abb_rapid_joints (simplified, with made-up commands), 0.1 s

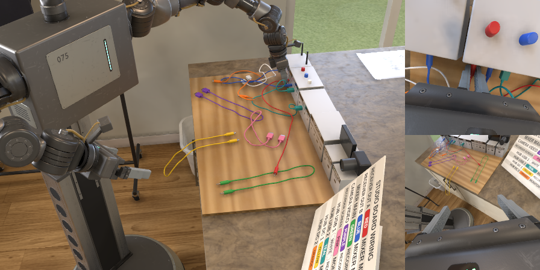R joints -50 130 43 130 -14 18 88, 431 -145 358, 5 75 -66, 100 -6 0, 110. L joints 65 90 -104 68 -40 7 -62, 301 810 65, 18 17 -97, 68 -73 0, 11. Torso joints 913. Base. Camera 1077 -604 1028, -52 59 -62, 77 63 -6
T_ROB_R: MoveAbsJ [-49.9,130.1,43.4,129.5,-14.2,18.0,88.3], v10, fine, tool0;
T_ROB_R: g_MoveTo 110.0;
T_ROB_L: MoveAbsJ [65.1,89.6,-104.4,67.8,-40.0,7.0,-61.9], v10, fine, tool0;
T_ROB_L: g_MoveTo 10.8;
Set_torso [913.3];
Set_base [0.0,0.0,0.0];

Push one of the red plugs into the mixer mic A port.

T_ROB_R: MoveAbsJ [-50.1,130.6,43.5,129.2,-14.1,18.0,88.4], v20, fine, tool0;
T_ROB_L: MoveAbsJ [64.9,88.3,-104.5,65.3,-39.0,7.8,-62.1], v100, fine, tool0;
T_ROB_L: g_MoveTo 1.0;
Set_base [0.1,0.0,0.0];
